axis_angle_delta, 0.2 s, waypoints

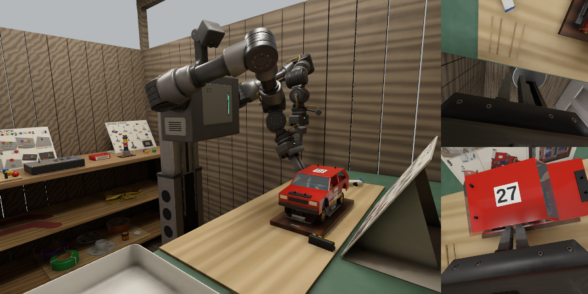R 511 -26 973, 51 -4 -86, -9 -100 -1, 7. L 399 263 1046, 0 0 -100, -11 -99 0, 15. Base. Camera 787 -906 1215, -58 80 -16, 82 58 -3

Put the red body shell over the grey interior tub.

right position: 0.0 0.0 -0.5; rotation: -0.43 -0.90 -0.02 0.2; gripper: 0.0
left position: 0.0 0.0 0.0
base: 0.0 0.0 0.0
